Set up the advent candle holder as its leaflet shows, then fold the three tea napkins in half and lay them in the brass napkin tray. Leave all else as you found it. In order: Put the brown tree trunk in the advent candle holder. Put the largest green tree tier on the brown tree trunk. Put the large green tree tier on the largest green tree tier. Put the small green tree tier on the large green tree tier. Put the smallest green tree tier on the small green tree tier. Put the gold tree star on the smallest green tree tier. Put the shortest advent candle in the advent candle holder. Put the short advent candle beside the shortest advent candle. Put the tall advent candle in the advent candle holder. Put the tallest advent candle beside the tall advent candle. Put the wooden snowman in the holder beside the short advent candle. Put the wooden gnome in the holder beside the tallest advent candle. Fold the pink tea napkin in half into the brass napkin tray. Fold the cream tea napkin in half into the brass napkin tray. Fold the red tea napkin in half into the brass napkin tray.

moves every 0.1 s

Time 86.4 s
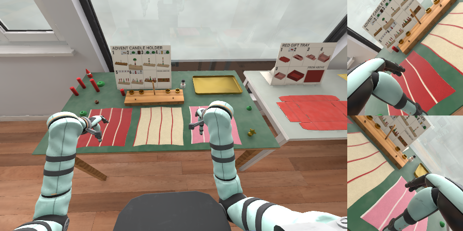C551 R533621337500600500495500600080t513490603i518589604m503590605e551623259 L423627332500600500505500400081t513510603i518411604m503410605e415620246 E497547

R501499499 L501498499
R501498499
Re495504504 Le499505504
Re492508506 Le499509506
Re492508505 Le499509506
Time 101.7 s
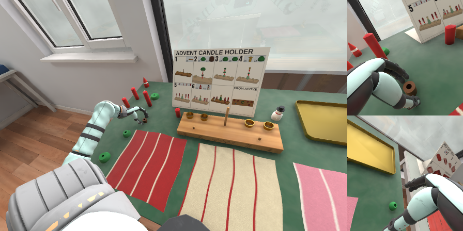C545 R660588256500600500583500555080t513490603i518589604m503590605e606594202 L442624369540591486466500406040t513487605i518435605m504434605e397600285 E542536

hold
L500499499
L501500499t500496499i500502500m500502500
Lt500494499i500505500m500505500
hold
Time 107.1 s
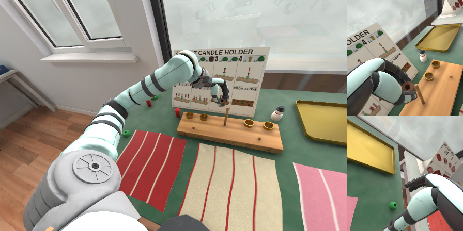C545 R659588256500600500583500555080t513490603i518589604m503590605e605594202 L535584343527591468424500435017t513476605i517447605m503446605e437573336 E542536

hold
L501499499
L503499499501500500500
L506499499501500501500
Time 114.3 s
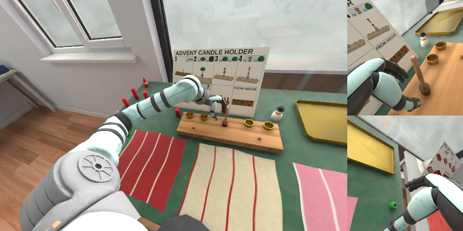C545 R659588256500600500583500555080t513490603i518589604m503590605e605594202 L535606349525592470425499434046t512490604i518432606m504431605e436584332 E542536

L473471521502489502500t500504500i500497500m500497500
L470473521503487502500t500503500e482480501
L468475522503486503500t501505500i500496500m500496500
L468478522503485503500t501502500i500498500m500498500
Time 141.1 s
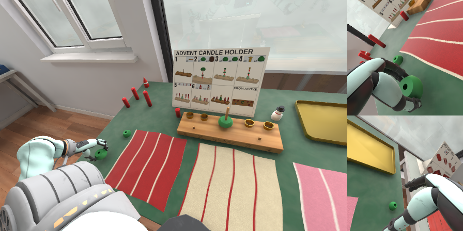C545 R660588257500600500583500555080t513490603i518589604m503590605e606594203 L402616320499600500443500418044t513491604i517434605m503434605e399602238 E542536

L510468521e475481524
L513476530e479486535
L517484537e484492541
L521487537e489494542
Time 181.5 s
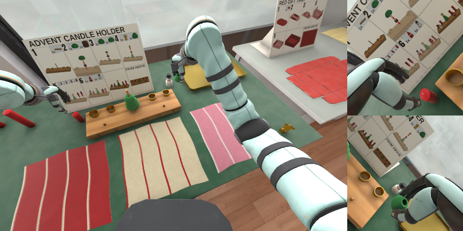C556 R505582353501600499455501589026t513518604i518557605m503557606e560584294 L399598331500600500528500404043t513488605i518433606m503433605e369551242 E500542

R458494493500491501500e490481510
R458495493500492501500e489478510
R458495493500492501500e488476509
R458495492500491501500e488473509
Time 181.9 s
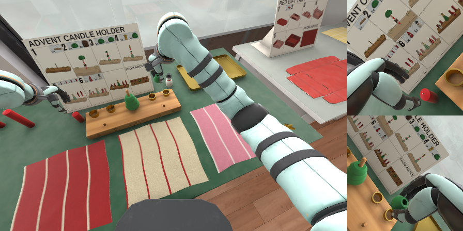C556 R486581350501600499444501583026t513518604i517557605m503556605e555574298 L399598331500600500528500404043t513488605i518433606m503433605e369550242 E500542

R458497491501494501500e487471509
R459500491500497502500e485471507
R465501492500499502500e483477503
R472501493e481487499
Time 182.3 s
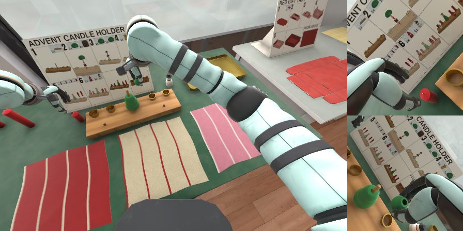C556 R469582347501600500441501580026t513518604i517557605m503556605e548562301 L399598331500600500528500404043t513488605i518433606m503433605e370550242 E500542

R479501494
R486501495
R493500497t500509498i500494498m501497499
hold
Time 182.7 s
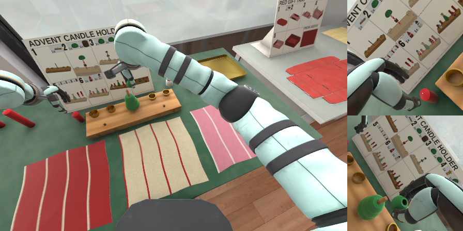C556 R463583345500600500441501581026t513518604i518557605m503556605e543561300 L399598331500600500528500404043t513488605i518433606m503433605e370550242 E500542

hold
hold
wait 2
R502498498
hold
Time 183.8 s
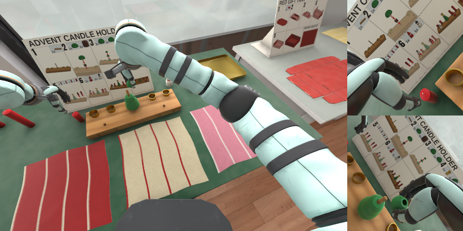C556 R463582345500600500441500581026t513518604i518557605m504556605e543561300 L399598331500600500528500404043t513488605i518433606m503433605e369550242 E500542

R496499496
R495499495
R493499494
R492499493501500500500
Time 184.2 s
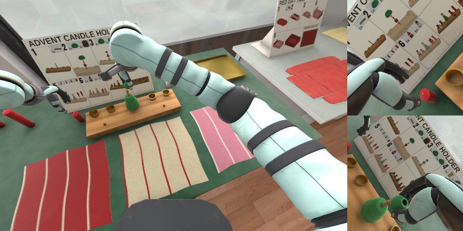C556 R461583344500600500441500580026t513518604i518557605m504556605e541561299 L399598331500600500528500404043t513488605i518433606m503433605e370550242 E500542

R494501494
R496503496
R499503498
R501502499
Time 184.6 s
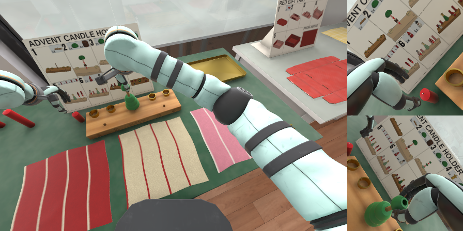C556 R458585342500600500441500581026t513518604i518557605m504556605e539561299 L399598331500600500528500404043t513488605i518433606m503433605e370550242 E500542

R501501499
R501501498
R501501498
R502501499t502510498
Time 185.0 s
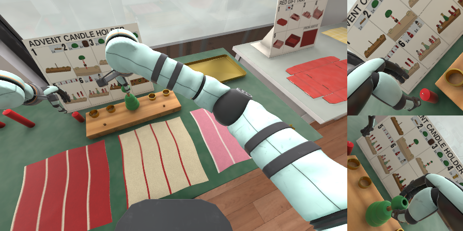C556 R458586342500600500441500580026t513518604i518557605m504556605e539562299 L399598331500600500528500404043t513488605i518433606m503433605e370550242 E500542

R502501499
R501501499
R501501499
R501501499
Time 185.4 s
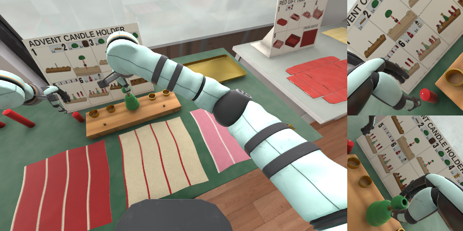C556 R458587342500600500441500580026t514518604i518557605m504556605e539563298 L399598331500600500528500404043t513488605i518433606m503433605e370550242 E500542

R501502499
R501503498
R501502498
R501502499
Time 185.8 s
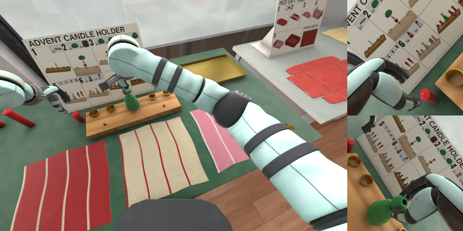C556 R458589342500600500441500581026t514518604i518557605m504556605e539564298 L399598331500600500528500404043t513488605i518433606m503433605e370550242 E500542

R501503499t499510498
R501503499
hold
hold
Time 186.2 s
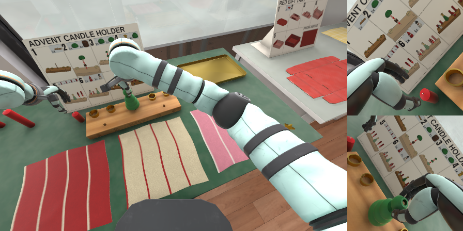C556 R458591342500600500441500581026t513518604i518557605m504557605e539565298 L399598331500600500528500404043t513488605i518433606m503433605e370550242 E500542

hold
R502500498
R502501498
R501502499
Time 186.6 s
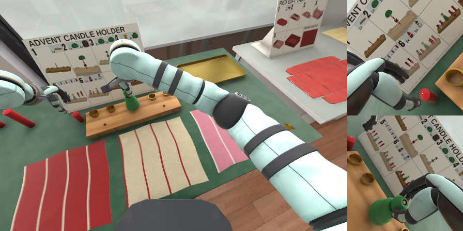C556 R458591342500600500441500580026t512518604i518557605m504557605e540565298 L399598331500600500528500404043t513488605i518433606m503433605e370550242 E500542

R501503499
R501503499
R501503499
R501502499
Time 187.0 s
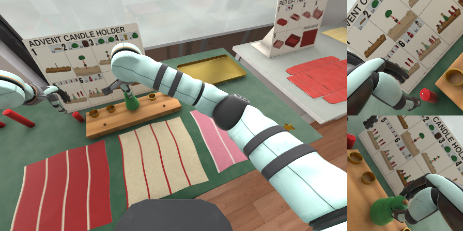C556 R458593342500600500441500581026t512518604i518557605m504557605e540566298 L399598331500600500528500404043t513488605i518433606m503433605e370550242 E500542

R501501499
hold
hold
Rt502510498i499494499
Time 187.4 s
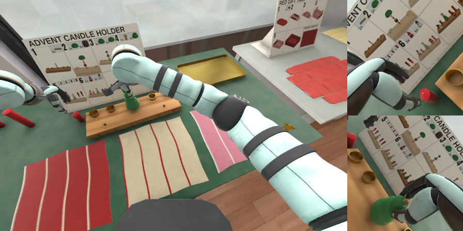C556 R458594342500600500441500581026t512518604i518557605m504557605e540567297 L399598331500600500528500404043t513488605i518433606m503433605e370550242 E500542

hold
Rt501507499i499495499m500498499
Rt500503500i500498500m500499500
Rt499500500i501500500m500501500
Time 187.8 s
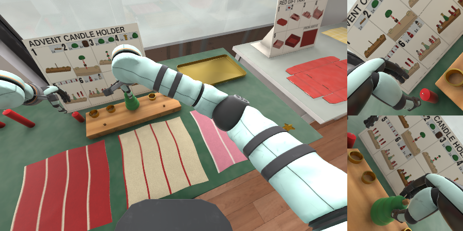C556 R458594342500600500441500581028t513517605i518558605m504557605e540567297 L399598331500600500528500404043t513488605i518433606m503433605e370550242 E500542

Rt499499500i501501500m500502500
Rt499498500i500502500m500502500
Rt500498500i500503500m500503500
Rt500494500i500506500m500507500
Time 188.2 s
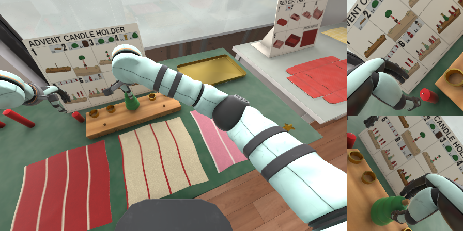C556 R458594342500600500441500581031t512515605i518560605m504559605e540567297 L399598331500600500528500404043t513488605i518433606m503433605e370550242 E500542

Rt500494500i500508500m500510500
Rm500508500
Rt500498500
hold
Ri500501500
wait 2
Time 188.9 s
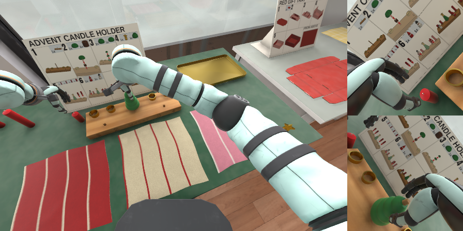C556 R458594342500600500441500581046t512510605i518568605m504569605e540567297 L399598331500600500528500404043t513488605i518433606m503433605e370550242 E500542

hold
R501492498
R501484498
R502476499
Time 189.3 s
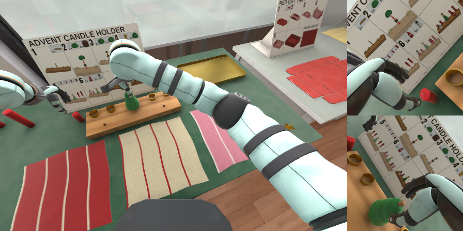C556 R458590342500600500441500580046t512510605i518568605m504569605e540565298 L399598331500600500528500404043t513488605i518433606m503433605e370550242 E500542

R505472499
R518476499500504500500
R534484500500508500500m500499500
R543494500500510500500
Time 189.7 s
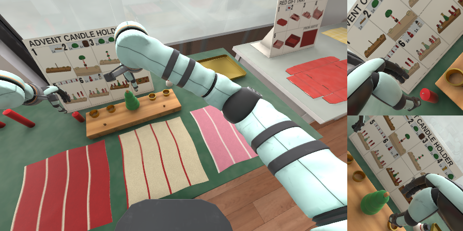C556 R468581343500600501447499585046t512510605i518568605m504569605e546562300 L399598331501600500528500404043t513488605i518433606m503433605e370550242 E500542

R546500500500510500500t500502500i500499500
R546502500499510500500t500501500
R546503500499511500500
R547503500499511499500
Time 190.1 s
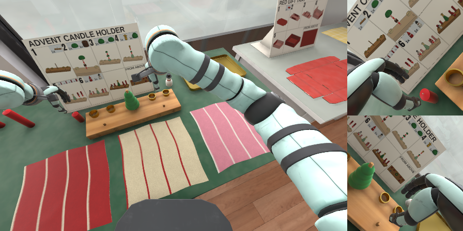C556 R488583343499600501462499592044t512511605i518568605m504568605e562567301 L399598331501600500528500404043t513488605i518433606m503433605e369550242 E500542

R547503500499511499500
R547503500499511499500
R547503500500511499500i500499500m500499500
R547503500500511500500t500501500
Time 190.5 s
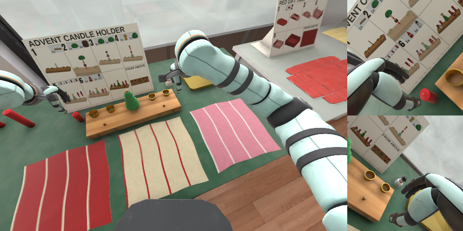C556 R508585343500600501478499597044t512511605i518567605m504568606e577569298 L399598331501600500528500404043t513488605i518433606m503433605e369550242 E500542

R546503499499510500500
R546504498499510499500
R547504497499511499500
R547503496499511500500
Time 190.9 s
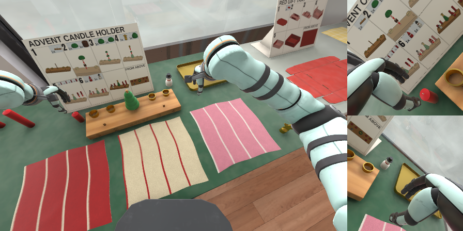C556 R528587342500600500493500600043t513511605i518567605m504567606e593569293 L398598331501600500528500404043t513488605i518433606m503433605e369550242 E500542

R546503495500511500500
R546504493500511499500
R546504492499511499500
R546504492499512500500
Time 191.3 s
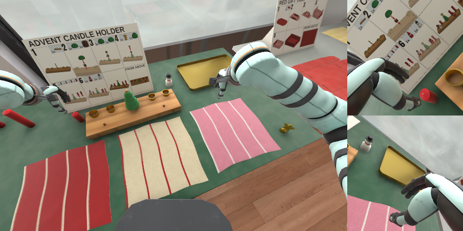C556 R548589340500600500510500599043t513511605i518567605m504567606e608568284 L398598331501600500528500404043t513488605i518433606m503433605e369550242 E500542

R545504491500512500500t500501500i500499500m500499500e526499477
R545503489500511499500e525498475
R545503488499511499500e525494474
R544504487499512500500e523492473
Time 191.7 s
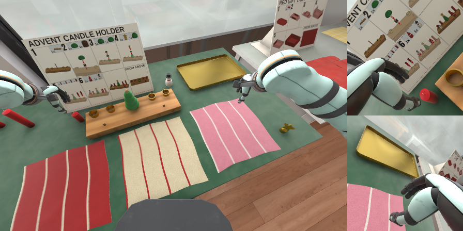C556 R568591335500600500528500596041t513512605i518566605m504566606e620566272 L398598331500600500528500404043t513488605i518433606m503433605e369550242 E500542

R544504487500512500500e522492471
R543503486500511499500
R543504485500511499500
R543504485500511500500
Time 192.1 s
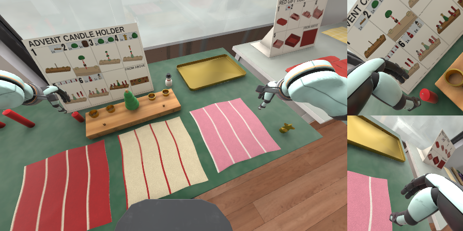C556 R588593329500600500544500590041t513512605i518566605m504566606e630561258 L398598331500600500528500404043t513488605i518433606m503433605e369550242 E500542

R543504485500512500500
R543504484499512499500
R543504484499511499500e510480471
R542505484500512500500e507481473
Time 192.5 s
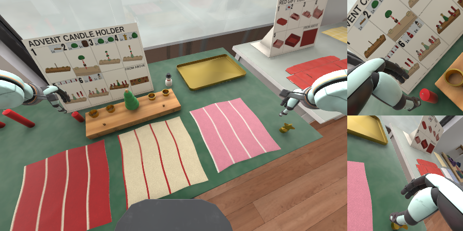C556 R607595322500600500559500581041t513512605i518566605m504566606e636551243 L398598331500600500528500404043t513488605i518433606m503433605e369550242 E500542

R541507484500512500500e505479476
R532511486500508499500e504487481
R522516488e501495487
R513515490e500502490
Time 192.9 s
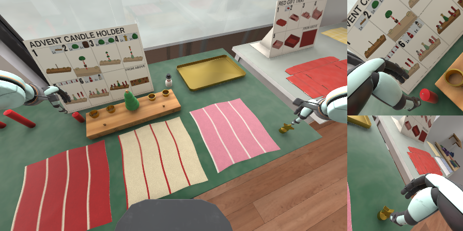C555 R619602317500600500567500575041t513512605i518566605m504566606e637545234 L398598331500600500528500404043t513488605i518433606m503433605e369551243 E500542

R506512492
R503507496 L500499499
hold
hold
hold
